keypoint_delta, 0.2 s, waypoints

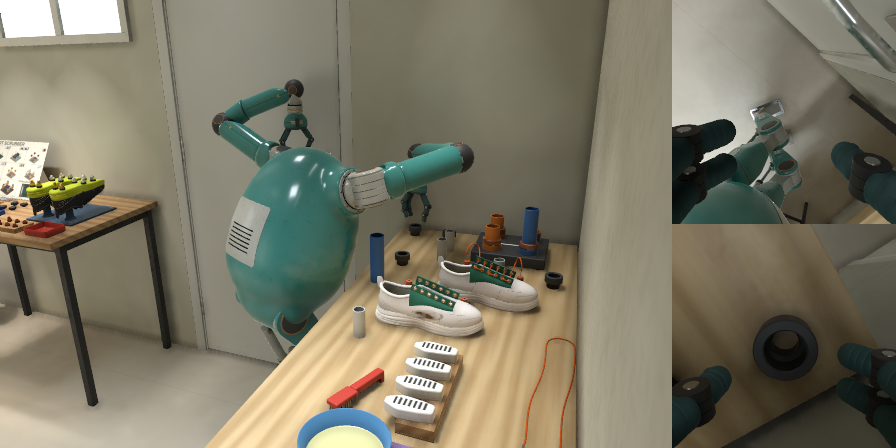R 281 632 1915, -1 100 -1, -60 0 80, 64, tips 0 -41 146, 12 40 147, -12 40 147. L -162 402 2038, -1 100 0, 97 1 25, 57, tips 0 37 145, 12 -37 146, -12 -36 146. Base. Camera 710, -1 32 95, 100 3 0

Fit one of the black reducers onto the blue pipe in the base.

R500500500502501498497500505t500500500i500500500m500500500 L500500500504500501496500498t500500500i500500500m500500500 B500500500
